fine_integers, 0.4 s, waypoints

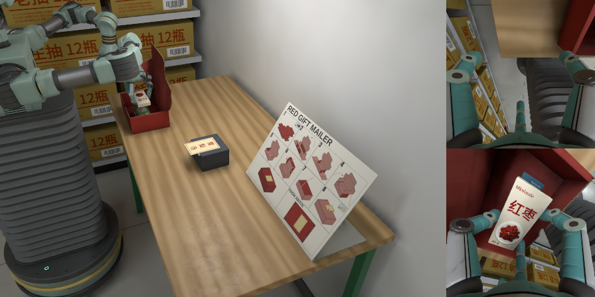R 472 -16 108, 0 0 -100, -100 1 0, 71, tips 0 -45 146, 37 20 146, -37 21 146. L 398 225 137, -12 -1 -99, 49 -87 -6, 137, tips 0 76 147, 66 -38 147, -66 -38 147. Base. Camera 258 -1447 828, 33 75 -58, 92 -40 0
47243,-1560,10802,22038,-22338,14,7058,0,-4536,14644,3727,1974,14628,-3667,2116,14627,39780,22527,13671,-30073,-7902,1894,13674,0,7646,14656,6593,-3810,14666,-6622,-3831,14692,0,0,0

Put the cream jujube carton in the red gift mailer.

47144,-1683,5829,22036,-22334,4,5570,0,-3374,14470,3306,1326,14524,-2867,1117,14427,39792,22523,13660,-30069,-7900,1896,13649,0,7599,14662,6493,-3750,14680,-6528,-3788,14702,8,12,-2
